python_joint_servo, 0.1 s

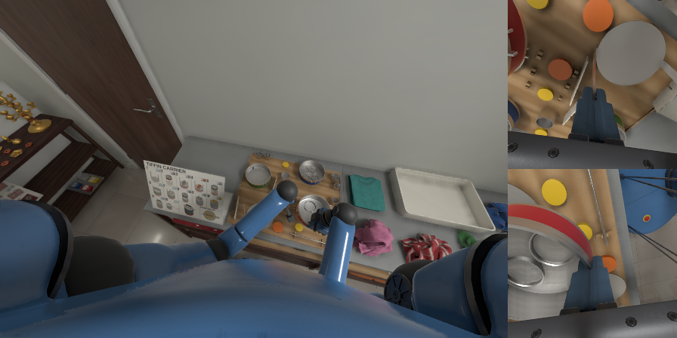R joints 18 -18 122 14 -104 -87, 324 -239 162, 7 23 -97, -95 30 0, 4. L joints -47 12 94 -9 -100 54, 412 -89 178, 18 3 -98, -16 99 0, 3. Torso joints 831. Base. Camera 100 4 944, 55 4 -84, 7 -100 0
right.servo_j([0.313, -0.314, 2.128, 0.248, -1.811, -1.522])
right.gripper.move(0.004)
left.servo_j([-0.815, 0.207, 1.637, -0.151, -1.740, 0.942])
left.gripper.move(0.003)
torso.move(0.831)
base.move(0.000, 0.000, 0.000)

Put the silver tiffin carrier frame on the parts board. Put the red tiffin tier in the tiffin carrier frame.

right.servo_j([0.313, -0.317, 2.131, 0.248, -1.808, -1.523])
right.gripper.move(0.000)
left.servo_j([-0.815, 0.207, 1.636, -0.150, -1.739, 0.942])
left.gripper.move(0.026)
